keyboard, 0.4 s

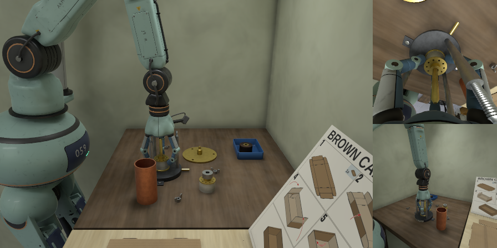R -82 427 834, 0 100 0, 0 0 -100, 45, tips 0 -30 146, 27 16 146, -25 15 146. Camera 1274, 0 35 94, 100 0 0

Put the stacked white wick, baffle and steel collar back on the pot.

> z11 thumb 0 -3 0 index 2 1 0 middle -4 1 0
